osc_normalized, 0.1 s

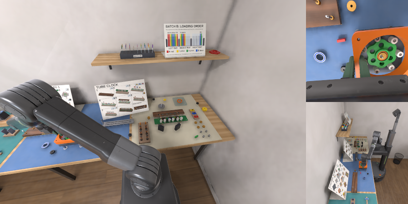R 381 560 96, 0 0 -100, -1 -100 0, 10. Base. Head -9 41. Camera -86 -9 723, 74 -11 -66, -15 -99 0

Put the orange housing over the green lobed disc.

[0.004, 0.000, -0.008, 0.000, 0.000, 0.000, 1.00, 0.000, 0.000, 0.000, 0.000, 0.000]
